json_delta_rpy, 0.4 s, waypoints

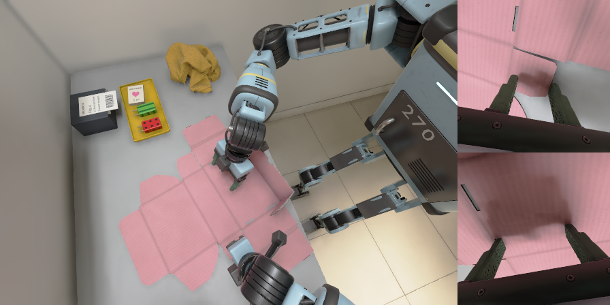R 539 -153 17, 26 7 -96, -25 97 0, 90. L 577 73 28, 6 -24 -97, -23 94 -25, 47. Base. Camera 629 43 646, -18 -38 -91, -94 34 5

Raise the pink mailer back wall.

{"right": {"position": {"x": -3.8, "y": 0.1, "z": -10.8}, "rotation": {"roll": 0.1, "pitch": 1.1, "yaw": 0.2}}, "left": {"position": {"x": 2.4, "y": -8.3, "z": 24.4}, "rotation": {"roll": -13.8, "pitch": -3.6, "yaw": 0.5}, "grip": 0.40}, "base": {"forward": 0.0, "left": -0.1, "turn_left": 0.0}}
